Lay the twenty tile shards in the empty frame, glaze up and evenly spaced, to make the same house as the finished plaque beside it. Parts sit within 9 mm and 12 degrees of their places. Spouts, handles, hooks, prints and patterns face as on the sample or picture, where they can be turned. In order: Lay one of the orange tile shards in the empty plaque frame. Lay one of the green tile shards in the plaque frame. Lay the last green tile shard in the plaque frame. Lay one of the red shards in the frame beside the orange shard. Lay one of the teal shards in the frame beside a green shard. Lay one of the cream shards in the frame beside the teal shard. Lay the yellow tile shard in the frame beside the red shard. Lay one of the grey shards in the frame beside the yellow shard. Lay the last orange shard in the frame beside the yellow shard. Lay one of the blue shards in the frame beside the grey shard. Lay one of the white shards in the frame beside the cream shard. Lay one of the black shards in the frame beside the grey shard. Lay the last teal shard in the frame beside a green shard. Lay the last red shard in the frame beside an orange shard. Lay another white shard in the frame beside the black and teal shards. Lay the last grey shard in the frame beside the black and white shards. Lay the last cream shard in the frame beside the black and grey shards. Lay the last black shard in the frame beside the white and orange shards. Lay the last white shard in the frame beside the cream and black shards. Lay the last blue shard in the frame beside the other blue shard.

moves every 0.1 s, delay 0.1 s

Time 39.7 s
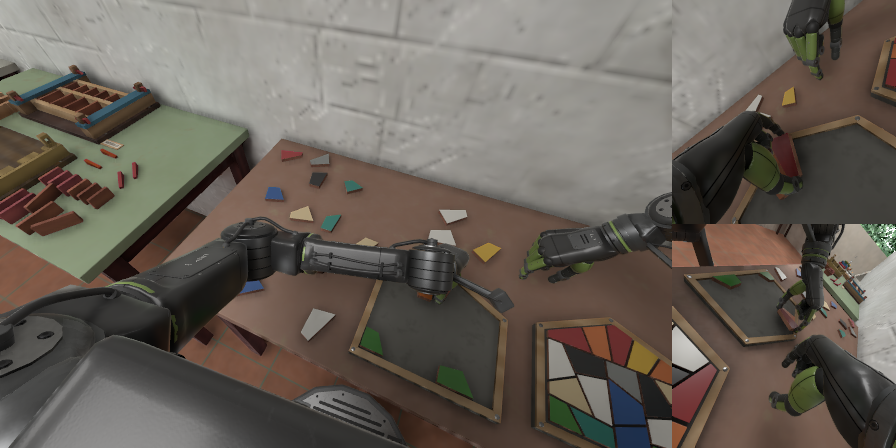C553 R606633316500600501401500514027t514518624i514576626m507543574r490540566l478539559e626571243 L561642314514599494441504419048t516495625i515410625m506455563r490457555l478458551e463602311

hold
hold
R498498500 L498498500
R497498500 L497499500
L497499500
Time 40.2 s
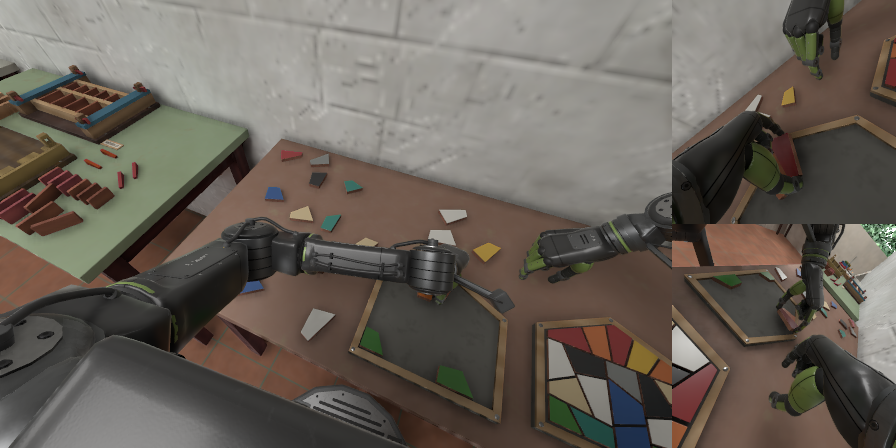C553 R606633316500600501401500514027t514518624i514576626m507543574r490540566l478539559e625571243 L561642314514599494441504419048t516495625i515410625m506455563r490457555l478458551e463602311

hold
hold
L500502498500501501500
L500505498501502502500
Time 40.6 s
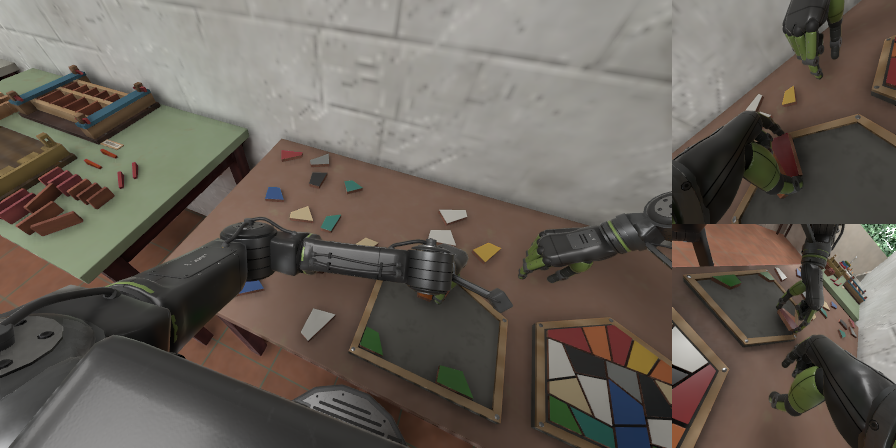C553 R606633316500600501401500514027t514518624i514576626m507543574r490540566l478539559e626571243 L560642314514599494441504420048t516495625i515410625m506455563r490457555l478458551e462602312

L500507498501502501500
L499507499
L499505499
L499502499
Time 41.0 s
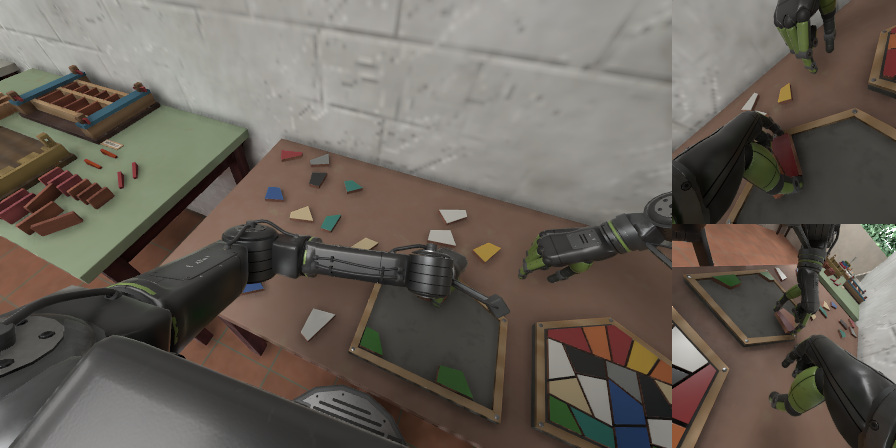C553 R606633316500600501401500514027t514518624i514576626m507543574r490540566l478539559e625571243 L561646314512599495439503421048t516495625i515410625m506455563r490457555l478458551e463603311

Lt500485500
hold
hold
Lt500492500i500508500
Lt501500500i500501500
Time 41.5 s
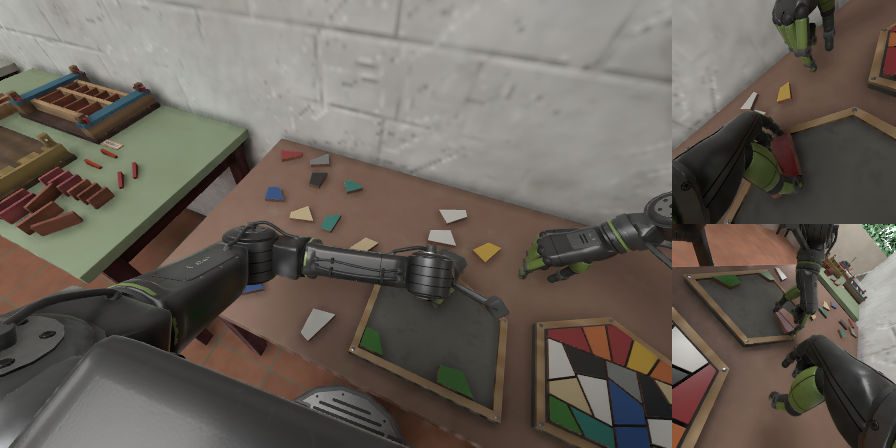C553 R606633316500600501401500514027t514518624i514576626m507543574r490540566l478539559e626571243 L561646314512599495439503421048t515495625i515410625m506455563r490457555l478458551e463603310

Lt500502500i500498500
Lt500504500i500496500
hold
Lm500500501
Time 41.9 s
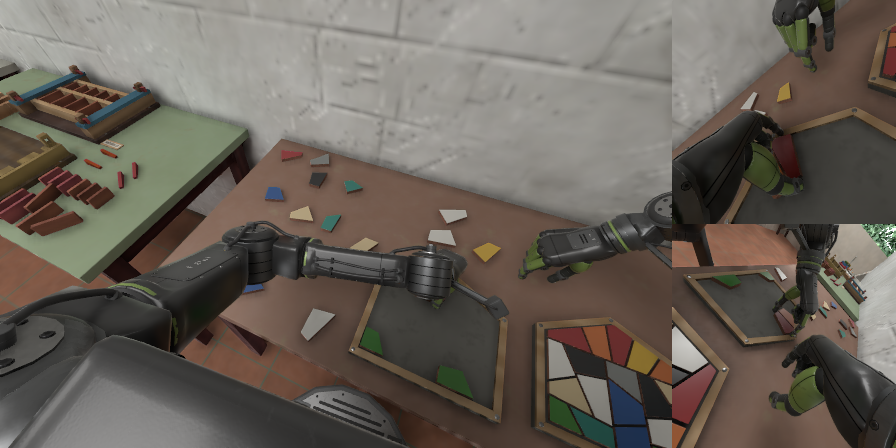C553 R606633316500600501401500514027t514518624i514576626m507543574r490540566l478539559e626571243 L561646314512599495439503421053t515498625i515407625m506455563r490457555l478458551e463603310

R496499501 L498495500t500501500m500501505r500501502l500501501
R490499503501501499500 L498486500t500501500m500501506r500502506l500502505
R480499507502502499500 L495478501500501500500m500500506r500502505
R469498512502502500500 L488472504500502500500m500500506r500502507e493486512
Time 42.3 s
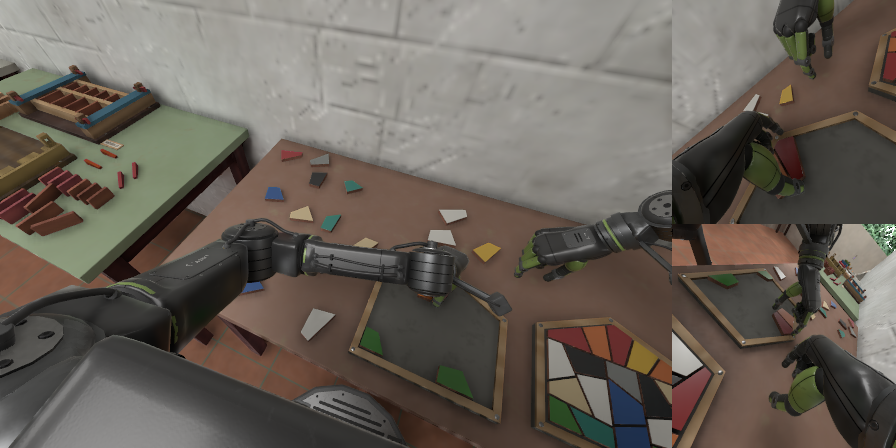C553 R603633317500600501401500515027t514518624i514576626m507543574r490540566l478539559e625571244 L560642314513599495439503421054t515500625i515406625m506456568r490458559l478460554e463603311

R457498518503503500500 L476475510501504501500m500500505l501501503
R449498522503503499500e491502518 L463485517501506501500m500501504r500501504l501501503
R445499523503503499500e489502522 L452494521500508502500
R445498524504504499500e487503524 L445497524500510502500l500500502
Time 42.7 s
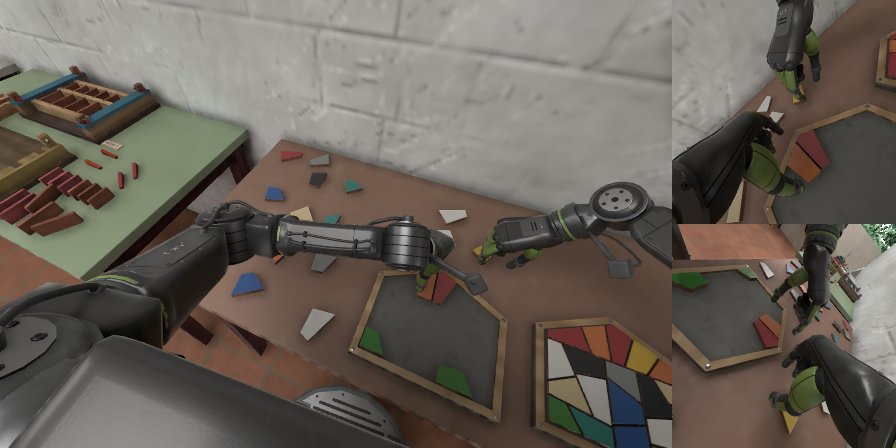C553 R585633326501600505402500519027t514518624i514576626m507543574r490540566l478539559e623573249 L548635320511599495433503426054t515500625i515406625m506456573r490460565l479461558e453597316

R445499523504504500500e484506525 L442498526501510502500r500500501
R445498523504504500500e481504528 L441498526501510501500
R445499522504504499500e479502529 L441500526501510501500
R446498523504504499500e476502530 L442499526501510502500
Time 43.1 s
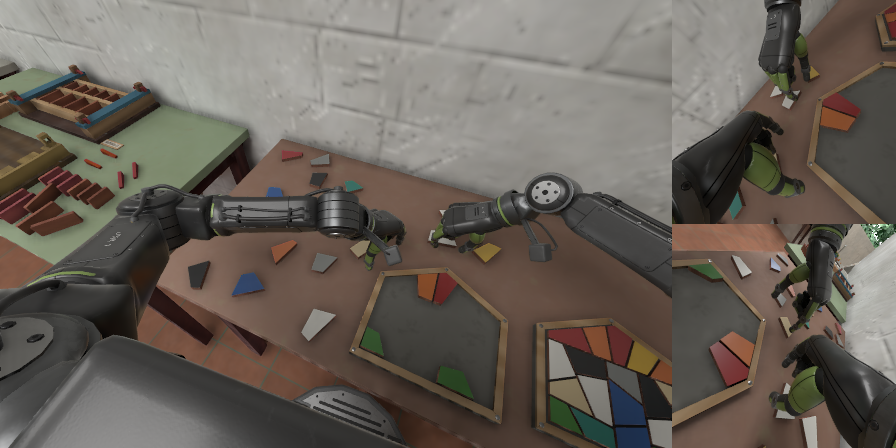C553 R561633336502599510403500525027t514518624i514576626m507543574r490540566l478539559e617574260 L524634331508600495423503437054t515500625i515406625m506457574r490460566l478461559e427590317

R446498523504504499500e472502531 L442499526501510502500
R447499523504504499500e469501531 L442499526501510502500
R446499523504503500500e465500531 L442499526501510502500
R446499523504503500500 L442499526501511502500
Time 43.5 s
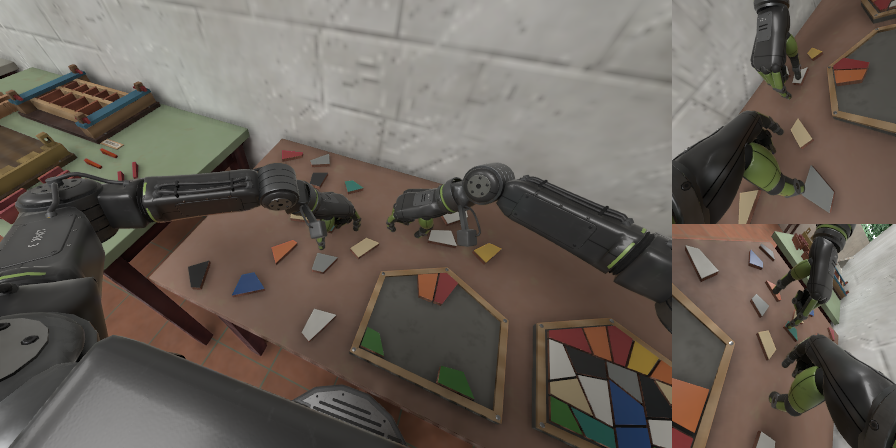C553 R538633347504599515405500530027t514518624i514576626m507543574r490540566l478539559e605574273 L499634343505600496414502449054t515500625i515406625m506457574r490460566l478461559e405578311

R447499522504504499500 L442499525501511501500
R447499522504504499500 L443499525501511501500
R448501522504504499500 L443499525502510502500
R450505521504504499500e449501519 L443499525502511502500
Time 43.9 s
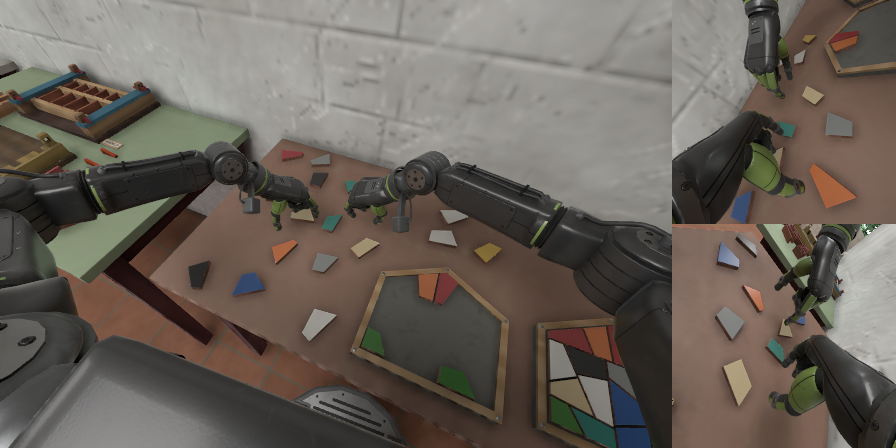C553 R514633358506598519406499535027t514518624i514576626m507543574r490540566l478539559e587574285 L473634355502600497407501463054t515500625i515406625m506457574r490460566l478461559e393571303

R458512518503503499500e450503514 L447499522501511501500
R469518514503502499500 L453499520501509501500
R481520508 L464498516502507501500
R493516502 L477498510501505501500
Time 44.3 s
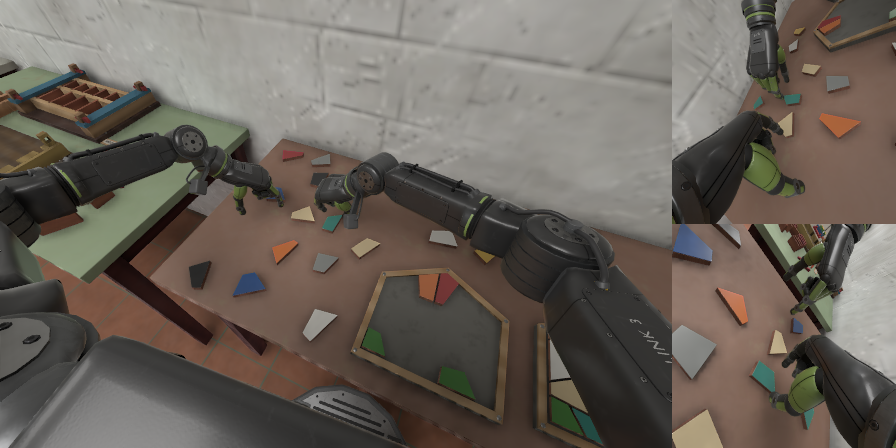C553 R498640365509597522408499539027t514518624i514576626m507543574r490540566l478539559e567576291 L451634365501600499403501475054t515500625i515406625m506457574r490460566l478461559e390569299

R499508500 L488499504501503501500
hold
hold
hold
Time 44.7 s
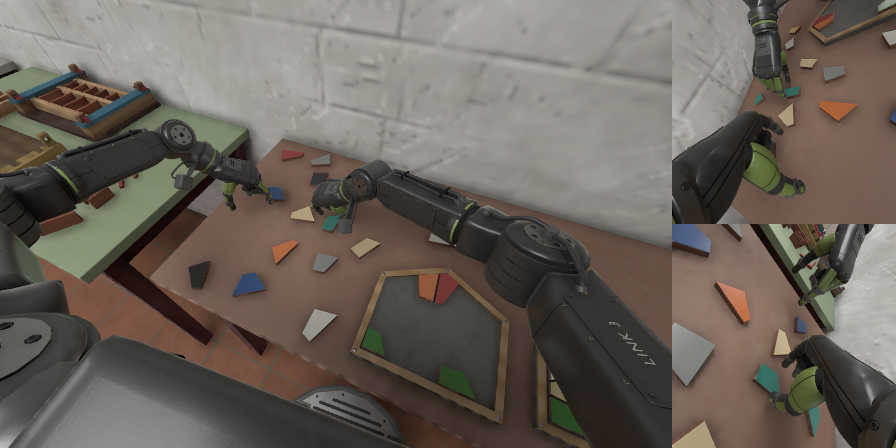C553 R497643366509597523408499539027t514518624i514576626m507543574r490540566l478539559e563579291 L446634367500600500402500479054t515500625i515406625m506457574r490460566l478461559e390569299

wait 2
R501499498 L501498499
R502499497 L503498498
R503498497
R502498498
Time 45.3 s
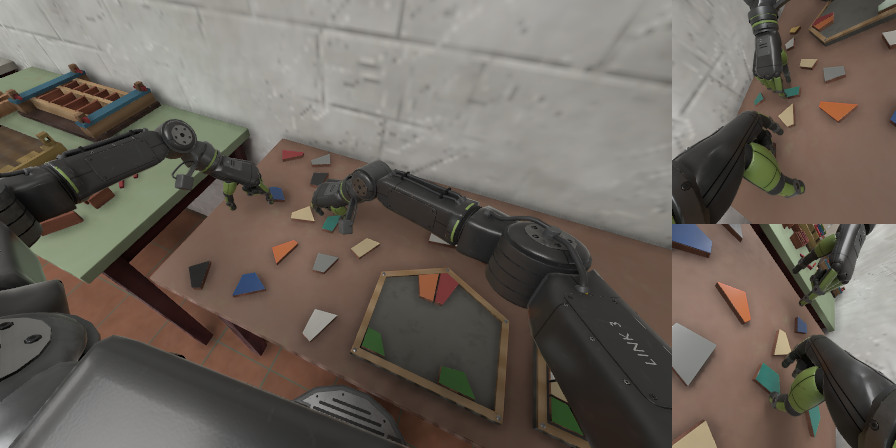C553 R497643366509597523408499539027t514518624i514576626m507543574r490540566l478539559e563579291 L447634367500600500402500479054t515500625i515406625m506457574r490460566l478461559e390569299

hold
hold
R501504498
R501509498501501500500
R500511498
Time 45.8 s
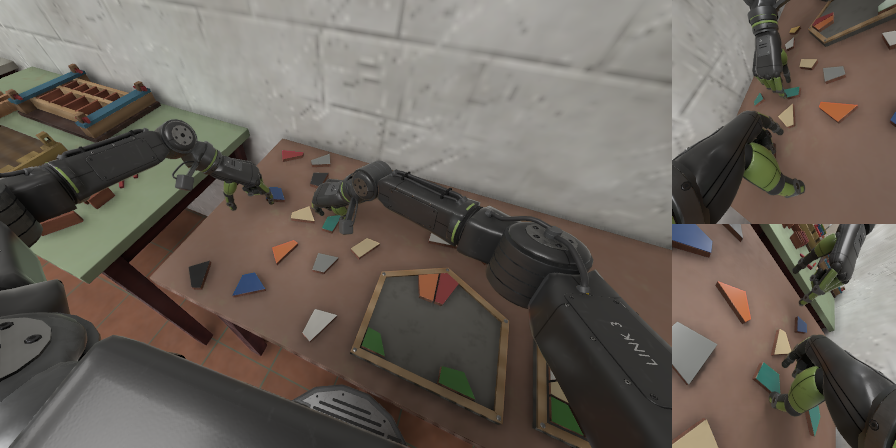C553 R497644366509597523408499539027t514518624i514576626m507543574r490540566l478539559e563579291 L447634367500600500402500479054t515500625i515406625m506457574r490460566l478461559e390569299

R500510498
R500506499
R501503499
R501501498
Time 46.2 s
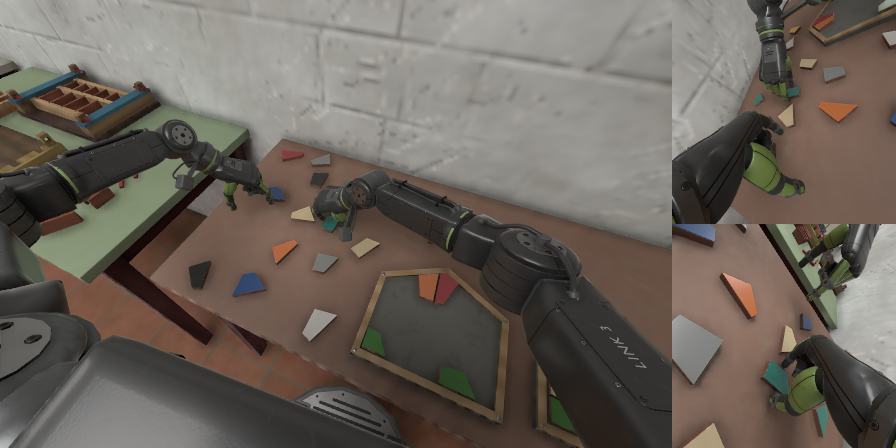C553 R497649366509597523408499540027t514518624i514576626m507543574r490540566l478539559e562582290 L447634367500600500402500479054t515500625i515406625m506457574r490460566l478461559e390569299

hold
hold
hold
Rt501505500i501494500 Lt500496500i500506500
hold
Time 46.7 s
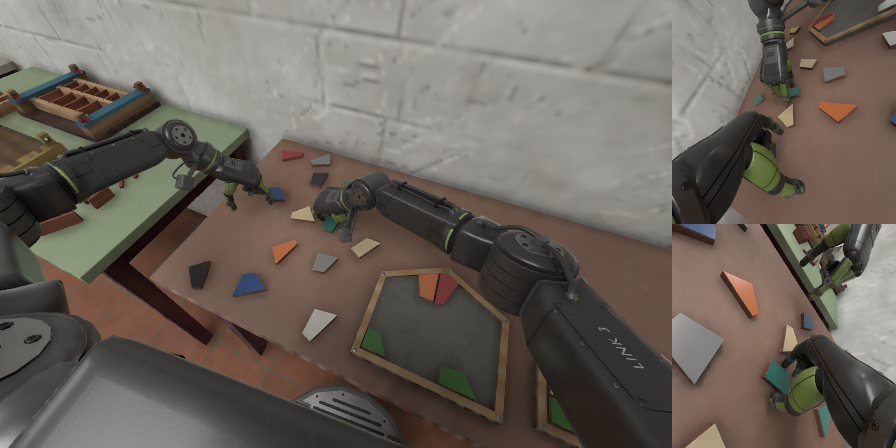C553 R497649366509597523408499540027t514518624i514576626m507543574r490540566l478539559e561583290 L447634367500600500402500479054t515500625i515406625m506457574r490460566l478461559e390569299

Rt500505500i500494500 Lt500496500
Rt500504500i500494500 Lt500497500i500503500
Rt500504500i500494500 Lt500492500i500508500m500500498r500499498l500499498
Rt500499500i500498500 Lt500499500i500499500m500500501r499500500l501500500
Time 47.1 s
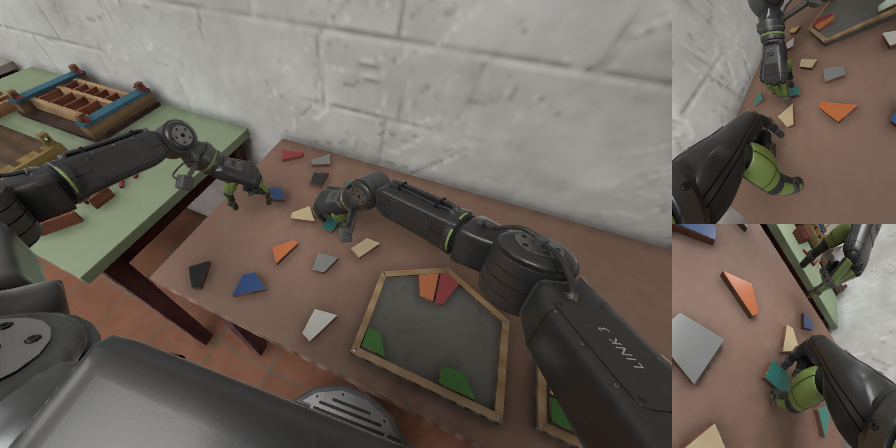C553 R497649366509597523408499540018t515523624i515569626m507543574r490540566l478539559e561582290 L447634367500600500402500479046t516495625i515412625m506457574r490460566l478461559e390569299

Rt501505499i501494498m500500499 Li500498500m500500501
Rt501511498i502489497m500500497r500500497l501501497 Lr500500501
Rt501516496i502486496 Ll500500501
Rm500500497r500500497 Li500499500
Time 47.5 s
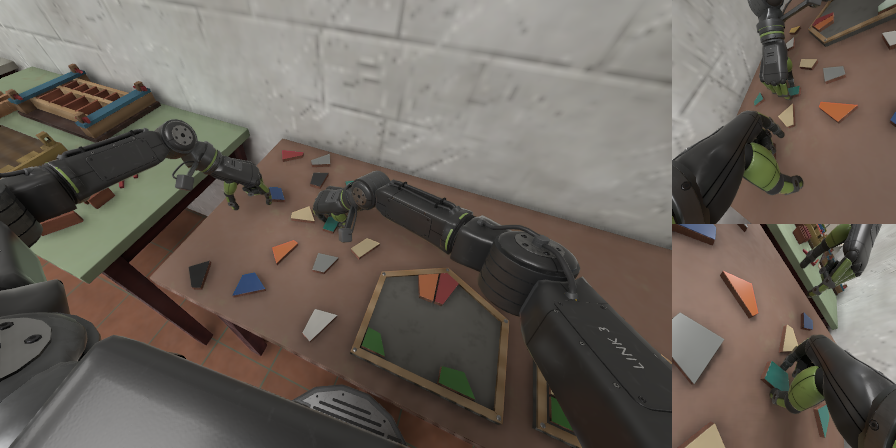C553 R497649366509597523408499540017t515523624i516567625m507544573r490540564l479539558e561582290 L447634367500600500402500479045t516495625i515412625m506457574r490460566l479461559e390569299

R500494498i501486496m500500497r500500497l501500498 L502498499
R500486498m500500497l500500498 L504498499
R502479494500498500500m500500497r500500497l500500498 L507498500
R505474488500494500500 L511499501500501500500
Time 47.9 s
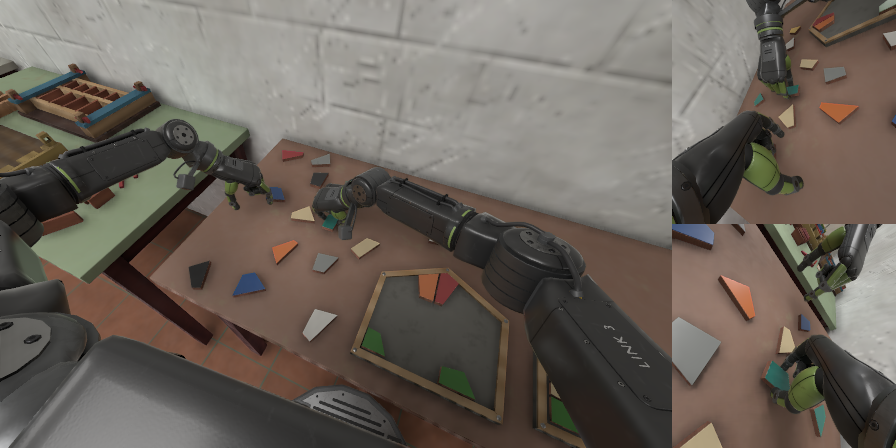C553 R497646365509597523408499539016t515524624i515567625m507544569r490540561l479540555e562581290 L448634367500600500402500479046t516495625i515411625m506457574r490460566l479461560e390569300

R511476477500488501500m500500497r500501497l500501498e530490498 L515499501500502500500
R516485463500482502500e539497492 L518498501500502500500
R521494452500477502500m500500497r500501497l500501498e543505485 L519498502
R523498446500473502500e542510480 L519498502500502500500
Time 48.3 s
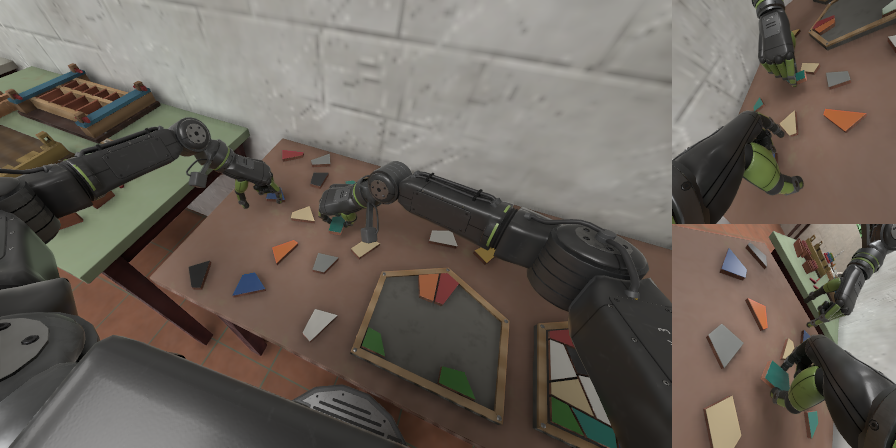C553 R502638354503597525402497520016t515524624i515567625m507544566r490541558l478541553e576578289 L454634368500600499402500481046t516495625i515411625m506457574r490460566l479461560e393571302

R525499443500470502500m500501498r500501498l500501498e539511478 L519499502
R525500442499469502500e534510477 L518499502500502500500
R524500442499470503500e529508478 L518498502
R524499442499470503500 L519498502501501500500
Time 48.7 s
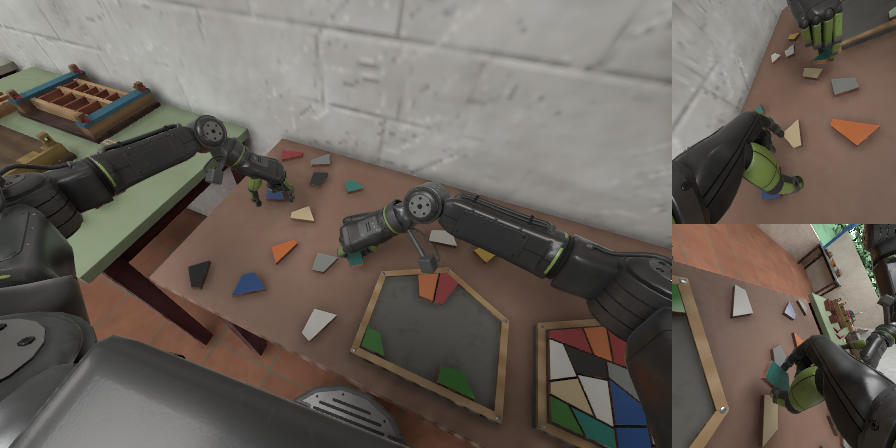C553 R511638330489596524403495476016t515524624i515567625m507545564r490542556l478542551e593581279 L462634370500600499401500484046t516495625i515411625m506457574r490460566l479461560e397572306

R525500442498470502500 L519499502501502500500
R524500443498470502500 L519499502
R524501443498470502500 L518501502500502500500
R524502444497470501500e514500486 L518505502
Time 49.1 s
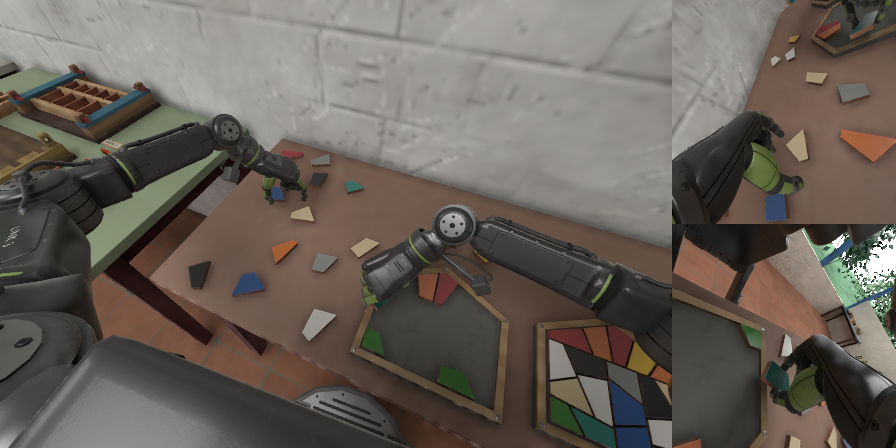C553 R521638306477596516422492437017t515524624i515567625m507545564r490542556l478542551e604584270 L470635371500600499401500486046t516495625i515411625m506457574r490460566l479461560e402574310

R522504449497472501500e511499489 L515511502500501500500
R517506458498477501500e507500492 L511518501500501500500
R512507470498484500500 L507520500
R507505483499491500500 L504515499
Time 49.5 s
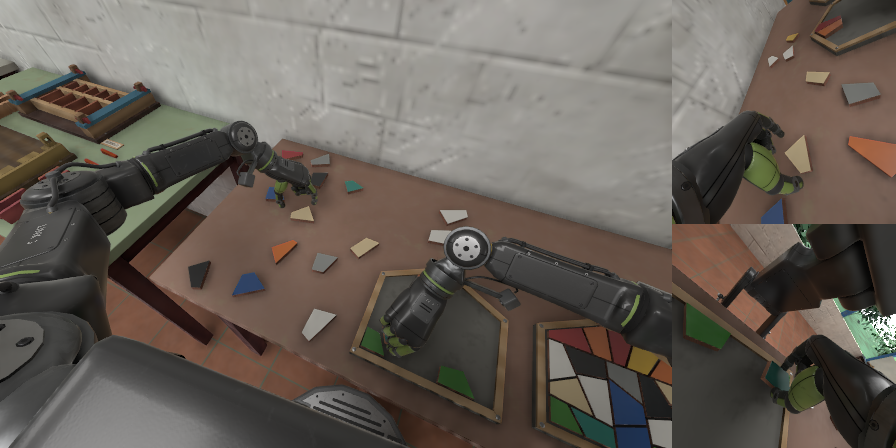C553 R529640286472596504451490414017t515524624i515567625m507545564r490542556l478542551e610583264 L475641372500600499401500488046t516495625i515411625m506457574r490460566l479461560e407577313

R503503492499496500500 L501508499501500500500
R501501496
hold
hold
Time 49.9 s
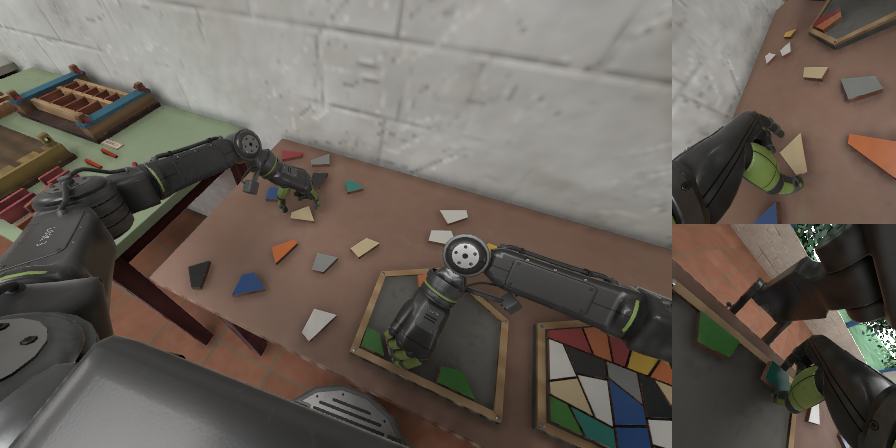C553 R530642283472596501455489411017t515524624i515567625m507545564r490542556l478542551e610584263 L476644372501600499401501489046t516495625i515411625m506457574r490460566l479461560e409579313

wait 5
R500503499500500499500 L501503499t500498500i500503500e503499502
R499506499500499498500 L501508499t500493500i500508500m500500498r500500498l500499499
R499507499 L501511499t500498500i500503500m500500499r499500500l500499500
R500507499 L500511498t500492500i500508500m500500498r500500499l500500499
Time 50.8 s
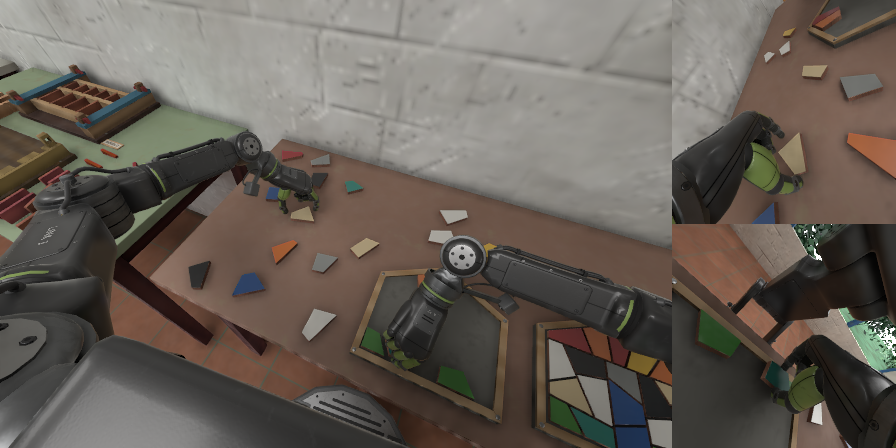C553 R530643283474597501456489411017t515524624i515567625m507545564r490542556l478542551e609585264 L476646372500600499401500489043t516493625i515414625m506457574r490460566l479461560e409579314

R501505498 L500507498t500502500i500497500m500500501r500500501l500500501
R501503498 L500503499
L501501499t499504500i500495500
Li500498500
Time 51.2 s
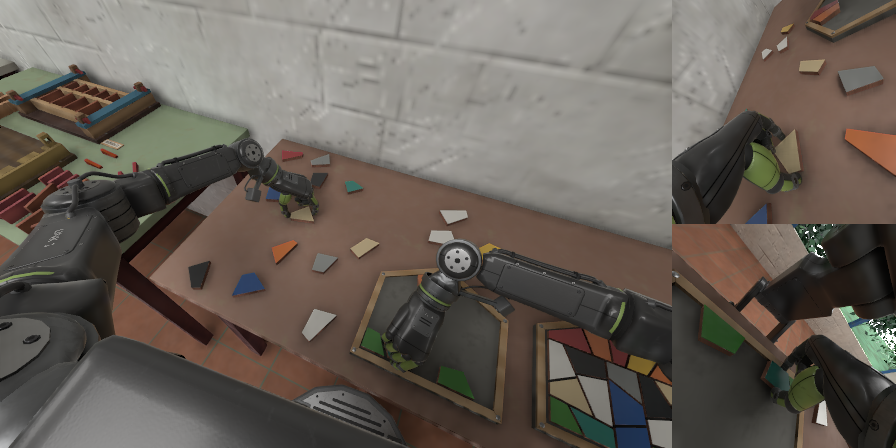C553 R530646283474597501456489411017t515524624i515567625m507545564r490542556l478542551e609586263 L476650372501600499401500489040t516491625i515416625m506457574r490460566l478461560e410581313

hold
R500499499
Rt500511498i502489498m500500499r500501500 Lt500496500i500505500
Rt500504499i501496499m500500499
Rt500499500i500501500m500500501r500499500 Li500505500
Rt500497500i499503500m500500501r500499500 Lt500497500i500505500
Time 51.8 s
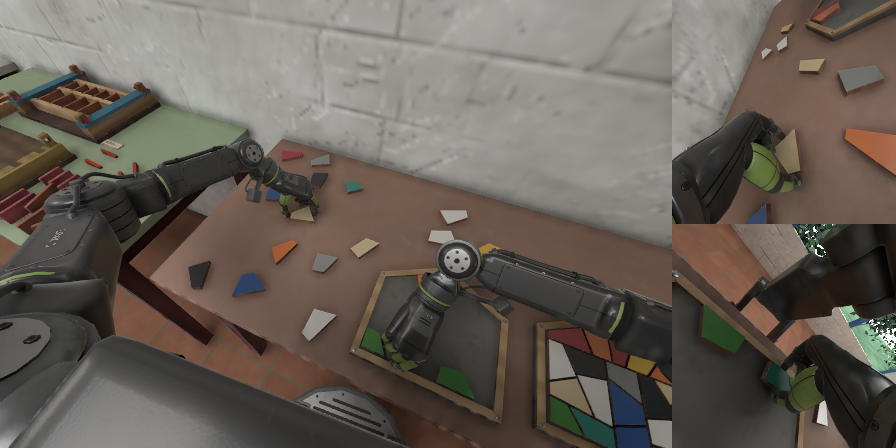C553 R530646283474597501456489411017t515524624i515567625m507545563r490543556l478542551e609586264 L476651372501600499401500489038t515490625i515417625m506457574r490460566l478461560e410581313

Rt500497500 Lt500497500i500505500
Ri500502500 Lt500502500i499500500
Rt501500500i500503500m500499502r500499502l500499501 Lt500496500i500504500m500500499r500500499l501500499
Rt500501500m500499506r500499506l501497503 Lt501490499i501510499m500500497r500500497l501500497
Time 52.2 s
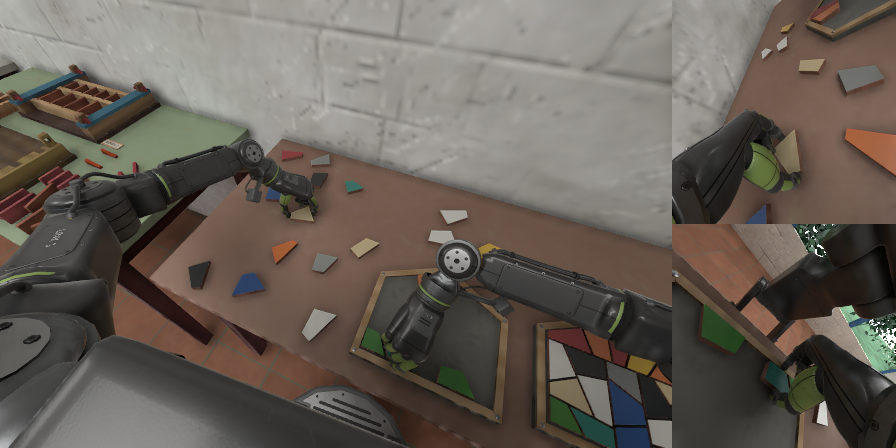C553 R530646283474597501456489411022t515520624i514570625m507545564r490542556l478542551e609586264 L476651372501600499401500489036t515489625i515420626m506457574r490460566l478461560e410581313

Rl500499504 L500497499t501485498i502515498
R501494499i501501500m499500506l500499503 L500491499m500500497r500500497
R501488499500501500500m499500505r500500502l500501504 L501482498t501485498i501516497m500500497r500500497l501500498
R504484502500505500500m500499503r500500502l501499505 L503475495500501500500m500500497l501500498
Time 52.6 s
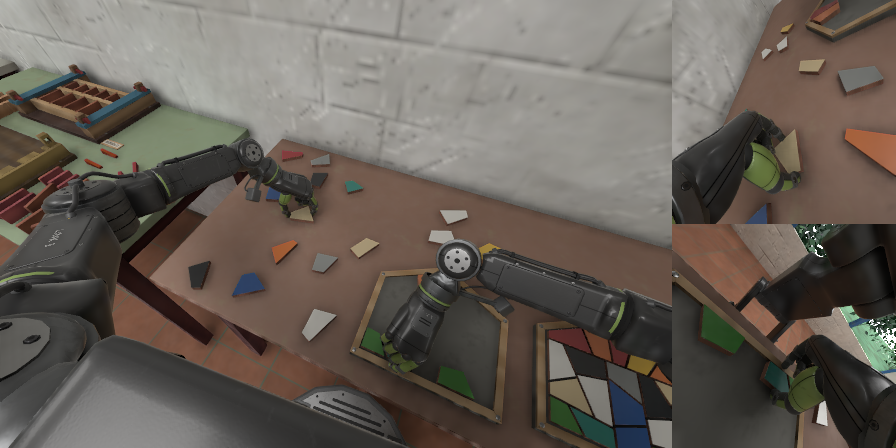C553 R530645283474597501456489411022t515521624i515573625m507543570r491541562l478540554e609586263 L476649372501600499401500489034t515488624i515421625m506457571r490460563l479461557e410581313

R508483506500512499500t500499500m500500502 L506473490m500500497r500500497l500500498
R515487511500522498500m500500501r499500502 L512481482500502501500i502515498m500500497r500500497l500500498
R520493516500531498500m500501501r499500502 L516490475500504501500
R525497520499538498500e523490470 L520496470500504501500t501484498m500500497r500499497l500499498e497497500
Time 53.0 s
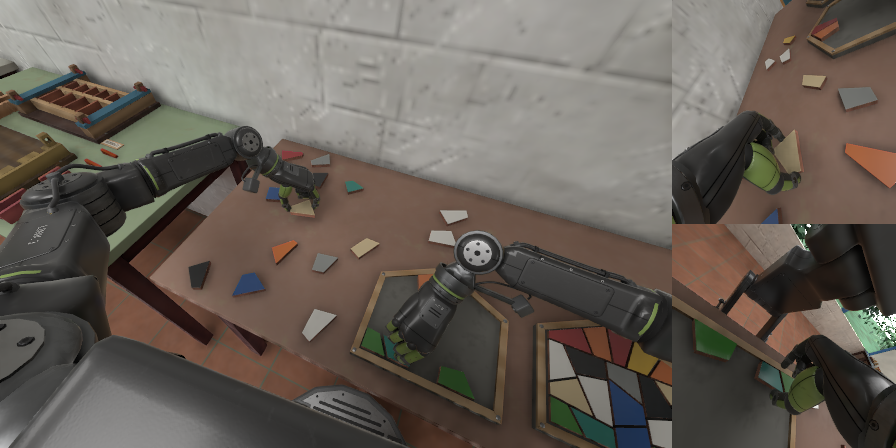C553 R534639286477597506440490421022t515521624i515573625m506543573r490541564l479539559e614582259 L479640368500600499400500490034t515488624i514422625m506456567r490460560l479460555e407577313

R527499523499542498500r500500502e522489469 L521498467499504501500e498497500
R527499524499543498500e519490469 L521498466499505500500e499499500
R527499524498543498500e515491472 L521498466500505500500m500499498r499499499l500499498
R527499525497544498500e512491476 L522499466500504501500
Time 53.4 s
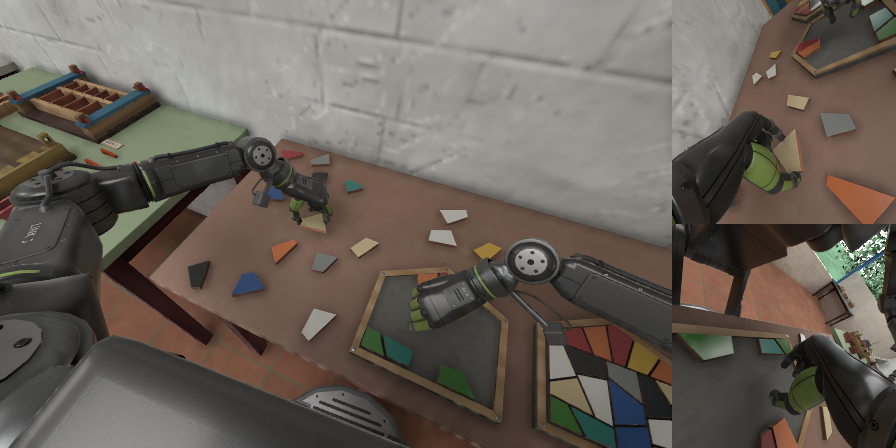C553 R545638297486598515405491469023t515521624i515573625m506544574r490540566l479539559e623578246 L487639355499600499400499497034t515488624i515422625m506456565r490459557l479459553e405576312

R527499525497544499500e509491481 L522499466499504501500
R527499525497544499500 L522498467499505500500m500499499r500499499
R527499525497543500500 L521499467500505500500
R527499525498543500500 L521499466500504501500
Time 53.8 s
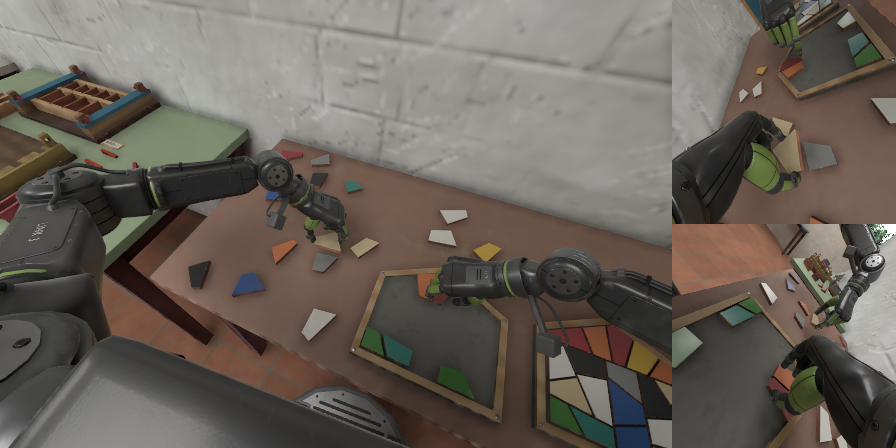C553 R558638308498599515406493534023t515521624i515573625m506544574r490540566l479539559e627574238 L496639341498600498400498504034t515488624i515422625m506455563r490458556l478459551e406576313

R527499526498544500500 L521499466500504501500
R527499526497545501500 L521498467500505501500
R528499527497545502500 L521499466500505501500
R528499527498545502500 L521499466500504501500
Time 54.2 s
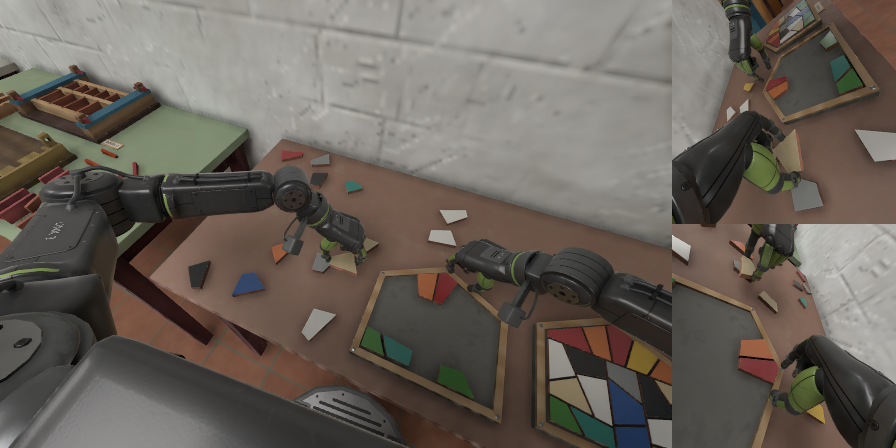C553 R570638319505599509446495584023t515521624i515573625m506544574r490540566l479539559e627576236 L506639326496600499401496511035t515488624i515422625m506455562r490458556l478459551e411579315

R528499526498545501500 L520499466500504501500
R528499526499544502500 L520498467500504500500
R528499526499544502500e485513526 L521499466499505500500e523506507
R528502525499544502500e482511530 L521501466499505501500
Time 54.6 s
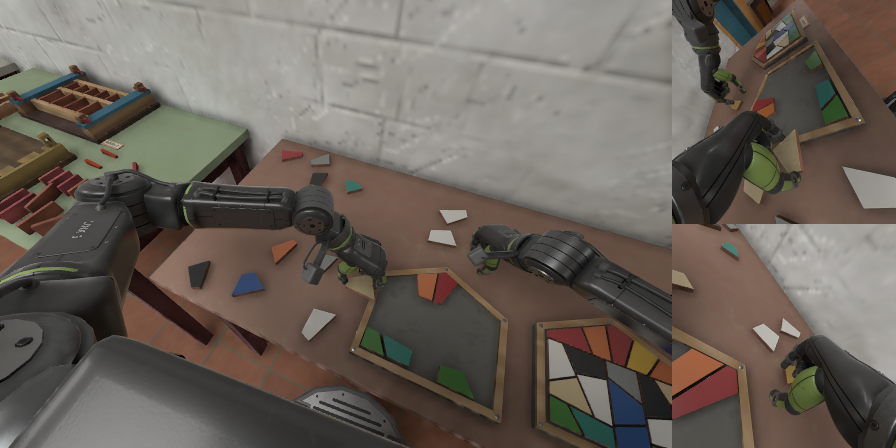C553 R582638331504600503510496599023t515521624i515573625m506544574r490540566l479539559e622583242 L515639312495600499402495517035t515488624i515422625m506455562r490458556l478459551e418582318

R526503524500542502500 L520501468500504501500
R520508519500534502500 L516504473500503500500
R514510513500525501500 L512506479500503500500
R508509507500515500500 L508505486
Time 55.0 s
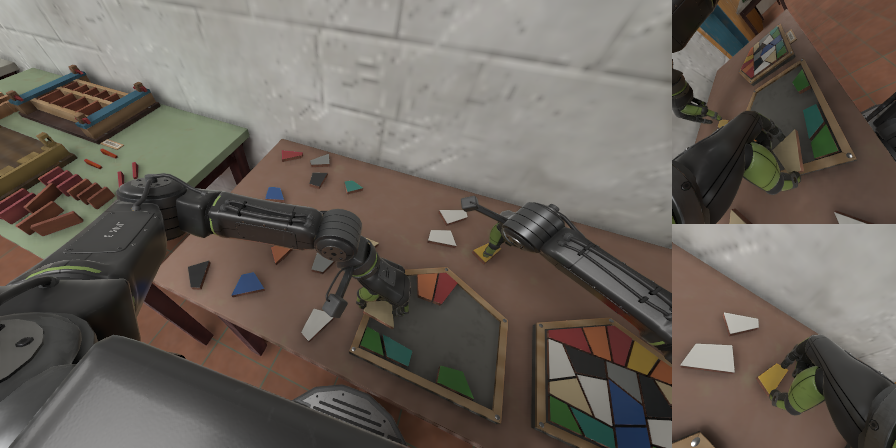C553 R593640341500600501564499577023t515521624i515573625m506544574r490540566l479539559e615588253 L523640299493600499403494523035t515488624i515422625m506455562r490458556l478459551e429586320

R503505502500507500500 L504502492
R500502500
hold
hold
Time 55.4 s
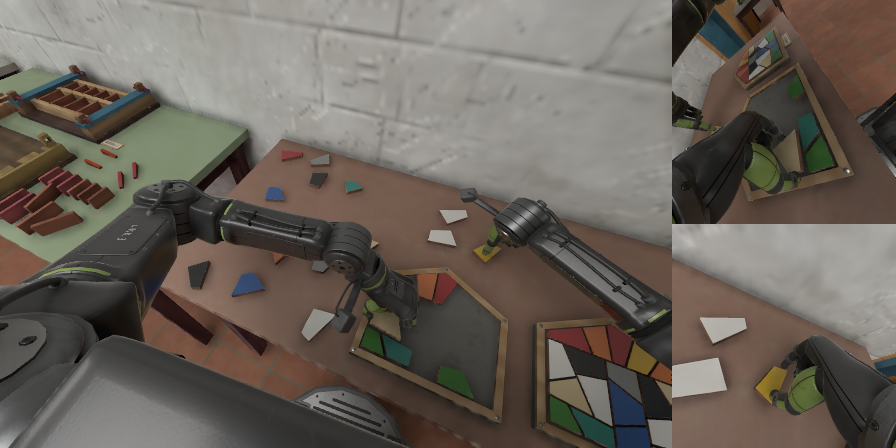C553 R596643343500600501574499567023t515521624i515573625m506544574r490540566l479539559e612590256 L526642295493600499403494525035t515488624i515422625m506455562r490458556l478459551e432588320

hold
L499500499
hold
R498498499 L499499499
hold
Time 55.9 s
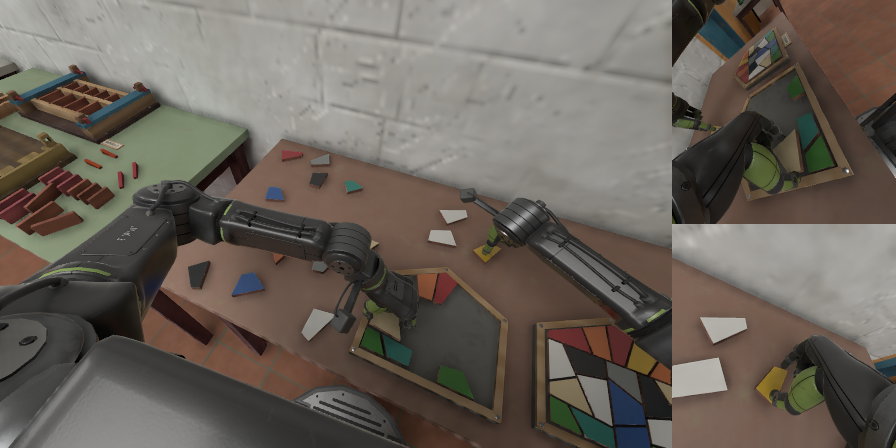C553 R596643343500600501574499567023t515521624i515573625m506544574r490540566l479539559e612590256 L526642295493600499403494525035t515488624i515422625m506455562r490458556l478459551e432588320

hold
hold
R499500499t500488500i499512500 L500502500
R499501499t500486500i499514500 L500506501500499501500
R500502499i500512500 L500508500499499501500
